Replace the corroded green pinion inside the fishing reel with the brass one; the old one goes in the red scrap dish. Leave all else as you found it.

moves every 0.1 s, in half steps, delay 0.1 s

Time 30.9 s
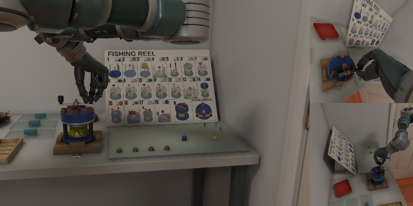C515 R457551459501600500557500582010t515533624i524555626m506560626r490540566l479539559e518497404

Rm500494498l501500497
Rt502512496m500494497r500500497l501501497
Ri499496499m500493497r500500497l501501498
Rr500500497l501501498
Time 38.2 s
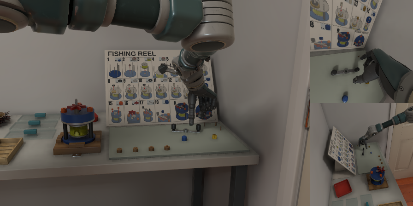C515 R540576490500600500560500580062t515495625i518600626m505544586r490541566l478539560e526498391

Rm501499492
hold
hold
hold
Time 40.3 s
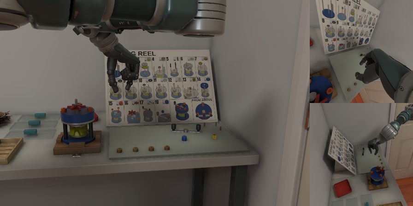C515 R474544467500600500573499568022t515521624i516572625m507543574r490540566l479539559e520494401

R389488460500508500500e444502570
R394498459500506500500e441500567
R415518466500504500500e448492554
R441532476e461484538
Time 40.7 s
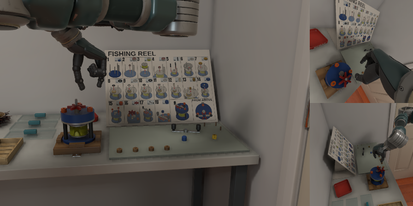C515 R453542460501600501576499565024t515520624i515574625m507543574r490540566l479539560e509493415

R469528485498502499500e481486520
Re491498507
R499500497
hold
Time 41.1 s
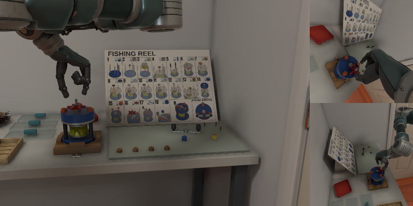C515 R447546458501600500577499564024t515520624i515574625m507543574r490540566l479539560e506492417

hold
hold
hold
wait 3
R497522497
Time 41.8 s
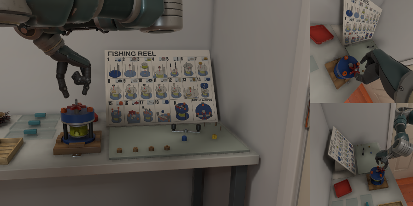C515 R447547458501600500577500564024t515520624i515574625m507543574r490540566l479539560e506492417

R497542497500502500500
R497548497
R496536499
R497522497
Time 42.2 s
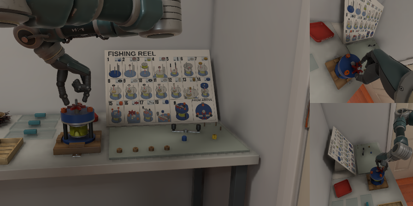C515 R447554458501600500577500563024t515520624i515574625m507543574r490540566l479539560e505496418

hold
hold
R499498497
Rt500504500i500498500
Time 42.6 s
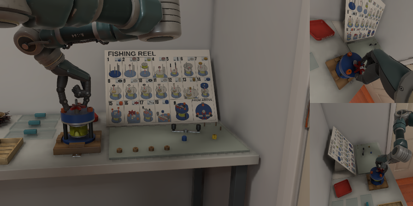C515 R447556458501600500577500563024t515520624i515574625m507543574r490540566l479539560e505496418

Rt500506500i500496500
hold
Rt500504500i500496500
Rt500504500i500496500
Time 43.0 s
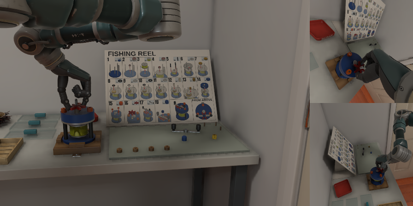C515 R447556458501600500577500563015t515526624i515569625m507543574r490540566l479539560e505496418

Rt500499500i500496500
Rt501501500i500499500
Rt501506499i501496499m500500498r500500498l500500498
Rt501506499m500500497r500500497
Rt500506499i500495499m500500497r500500497l501500497
Ri500495499m500500497r500500497
Rm500500497r500500497l500500498
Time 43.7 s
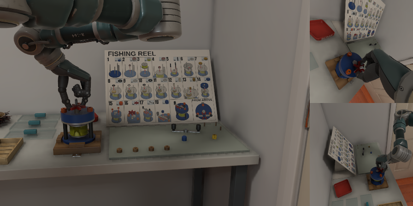C515 R447556457501600500577500563013t515528624i515567625m507543571r490540563l479539557e505496418

Rt501505499m500500497l500500498
Rm500500497r500501498l500501498
hold
hold
R499498497500474500500m500501499r499501499
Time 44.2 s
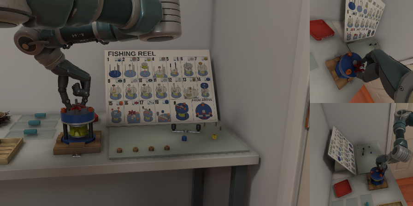C515 R447556458501600500577500563013t515528624i515567625m507544567r490541560l479540554e505496418

R499498497500446500500
R499498497499430502500t500505499i501494499l500500499
R497498497499430502500t498507498m500500499r500501499l500501499
R496500499502430501500t498509498i501492498m500500498r500501498l500501498
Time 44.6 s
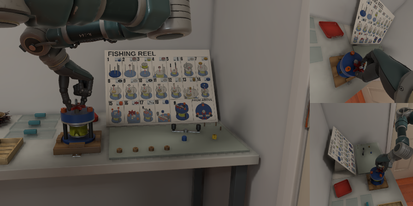C515 R447556458500600499550500586013t518528624i515567625m507544566r490541559l478540554e513494410

R496500499502430501500t499510498i502491498r500501498
R497498497500430500500t501508498i501493498m500501498r500501498
R495500496499434502500t500509498i502492498l500500499
R493500497499456502500t496509497i502490498
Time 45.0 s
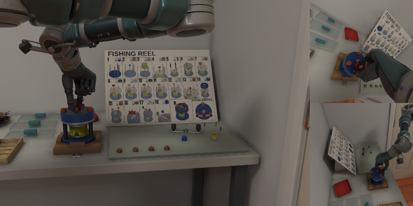C515 R448556457501600500505500600011t519529624i515566625m507545563r490543557l478541552e522492399

Rt498511497i502489498
Rr500500499
R497502497500500500500i502490497
hold
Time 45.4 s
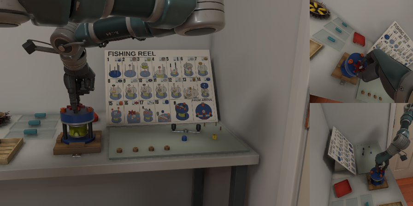C515 R447556458501600500491500600011t516529624i515565625m507545563r490543556l478541551e523492397

hold
Rt500509498i501493498
Rt500503499i500497499
Rt500499500i500501500
Rt500499500i500501500
Rt500498500i500502500
Rt500498500i500503500
Rt500493500i500507501m500499502r500499502l500499501
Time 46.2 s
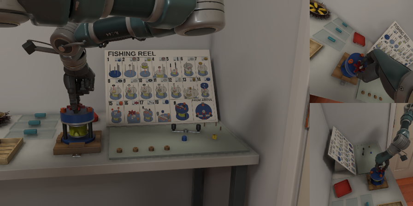C515 R447556458500600500491500600015t516526624i515567624m507545563r490543556l478541551e523492397

Rt500486500i501514501m500499505r500497503l501498503
Rt499484500i501522501m500500506r500498506l501499505
Rt499483500i501528499m499500506r500499504
Ri500522498m499500505r500500503l500500502
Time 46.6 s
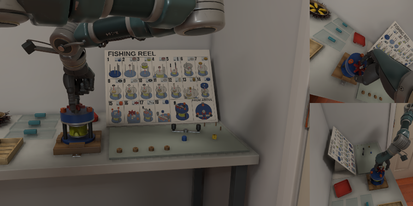C515 R447556457501600500491500600044t515509625i516590625m507545569r490540561l478540556e523492397

Ri500503500m500499504r500500502l500500502
Ri499493501m500499503r500500502
R498496495r500500502
R499498493i500496500r500500502l500500502
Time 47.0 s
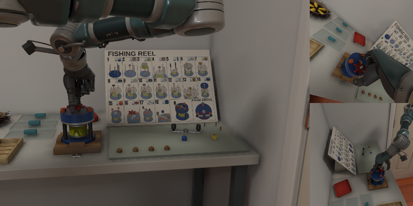C515 R447556457501600500491500600050t515503624i515592625m506543574r490540564l478540558e523492397

R500498489r500500502
R501498487i500499500l501500501
R499496487
R499496487l501499501
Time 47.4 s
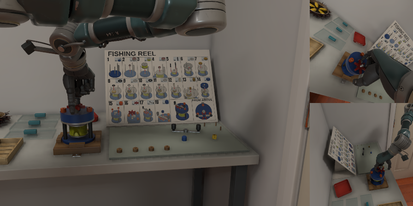C515 R447556455501600500491500600049t515503624i515590625m506543574r490540566l479540559e523492396

R500498485
R500498485
R499498487
R497498490
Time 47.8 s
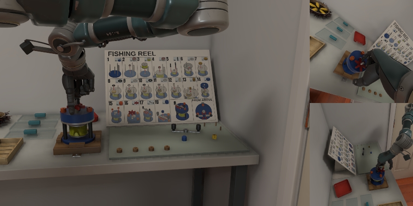C515 R447555453501600500491500600049t515503624i515590625m506543574r490540566l479539560e524492395

hold
hold
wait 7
R483498489
R470498479
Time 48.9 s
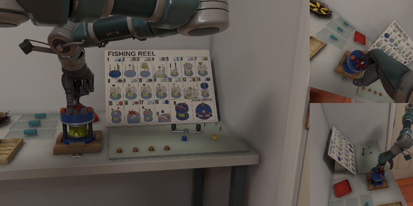C515 R447555453501600500491500600049t515503624i515590625m506543574r490540566l479539560e524492395

R469498466
R480500458
R501500455
R519500458
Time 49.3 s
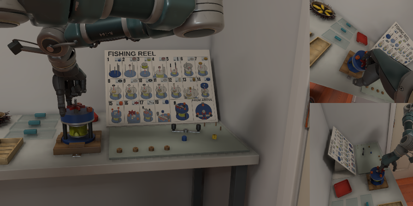C515 R442555446501600500491500600050t515503624i515591625m506543574r490540566l479539560e523493396

R533498472
R540500486i500498501
R540500508
R534500522
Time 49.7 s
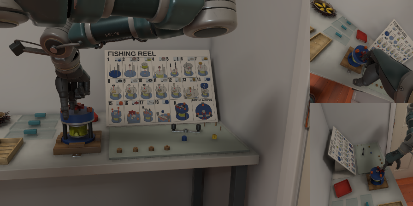C515 R449555442501600500491500600049t515503624i516590626m506543574r490540566l479539560e528492387

R520498536
R502498542i499501499
R484498539500500500500i499502499
R470498531i499503499e482496540
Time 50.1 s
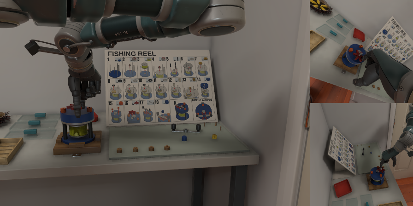C515 R453555448501600500491500600048t515503624i515587626m506543574r490540566l479539560e528491387

R459498516i500503499
R455498499i501503500
R459498479i501502500
R469498466
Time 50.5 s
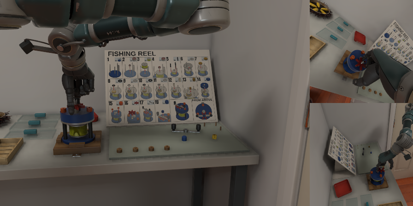C515 R445555452500600500491500600050t515503624i514592625m506543574r490540566l479539560e523491397

R485498457
R501500455i501498500
R518500460
R532500470i500497501
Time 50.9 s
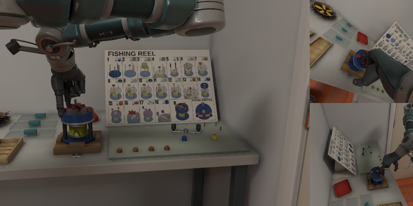C515 R443555444500600500491500600050t515503624i515593625m506543574r490540566l479539560e525492395

R539500488i500497501
R541498506
R533498524i499499500
R523498535
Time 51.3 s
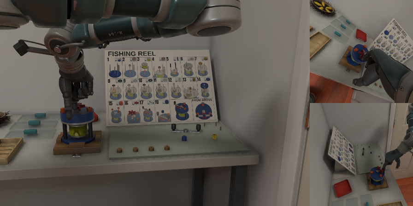C515 R451555443500600500491500600048t515503624i516589626m506543574r490540566l479539560e529491386

R503498540
R486498540i499502499
R468498530i499503499
R458498518
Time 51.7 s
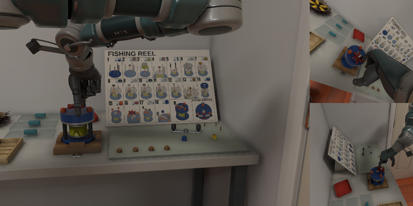C515 R452555451500600500491500600048t515503624i514588625m506543574r490540566l479539560e526491391

R456498497i500503500
R458498481i501502500e484500528
R469500464e492496514
R483498457
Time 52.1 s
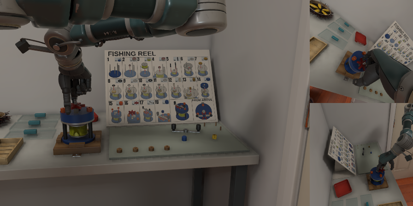C515 R445555451500600500491500600050t515503624i514592625m506543574r490540566l479539560e523492397

R503498454i501498501
R518498460i501497501
R533500472
R540500486i500496500
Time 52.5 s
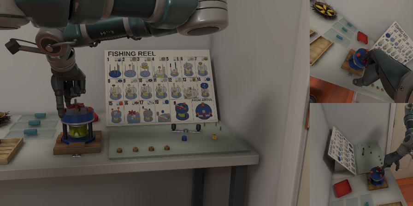C515 R445555443500600500491500600050t515503624i516592626m506543574r490540566l479539560e526491392

R541500506
R534498522i499499500
R520498536
R502498542i498502500
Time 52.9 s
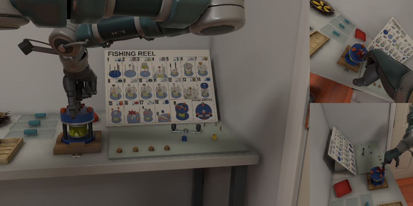C515 R453555445500600500491500600048t515503624i516588626m506543574r490540566l479539560e529491386

R484498539
R470498531i499503499
R459498516i500503499
R455498499i501503500
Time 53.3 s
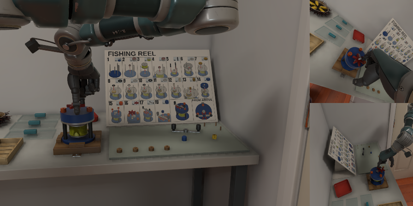C515 R450555452500600500491500600048t515503624i514589625m506543574r490540566l479539560e525491393

R459498479
R469498466
R485498457
R501498455i501498500
